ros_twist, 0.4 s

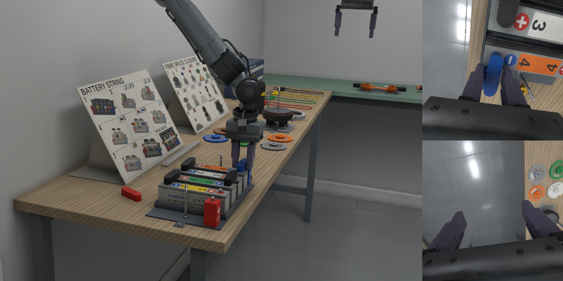R 320 18 423, 0 0 -100, 0 100 0, 94. L -87 247 78, -1 0 -100, 0 100 0, 31. Base. Camera -1301 -91 516, 90 32 -29, 34 -94 3

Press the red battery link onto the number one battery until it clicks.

right_twist: {linear: {x: 0.000, y: 0.000, z: 0.000}, angular: {x: 0.00, y: 0.00, z: 0.00}}
right_gripper: {position: 0.094}
left_twist: {linear: {x: 0.000, y: 0.001, z: 0.058}, angular: {x: 0.00, y: -0.02, z: 0.00}}
left_gripper: {position: 0.035}
cmd_vel: {linear: {x: 0.000, y: 0.000}, angular: {z: 0.000}}
